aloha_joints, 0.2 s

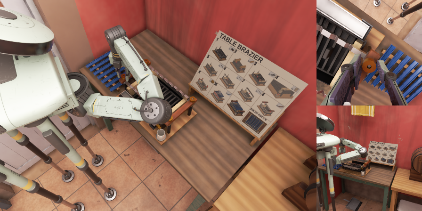R joints 51 103 -57 140 124 -100 -133, 461 100 169, 0 0 -100, -75 66 0, 33. Torso joints 619. Base. Camera 281 -621 1022, 25 48 -84, 89 -46 0
[0.893, 1.792, -0.998, 2.447, 2.157, -1.744, -2.318, 0.28, 0.619, 0.000, 0.000, 0.000]

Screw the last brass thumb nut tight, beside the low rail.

[0.892, 1.790, -0.999, 2.447, 2.155, -1.745, -2.321, 0.28, 0.619, 0.000, 0.000, 0.000]
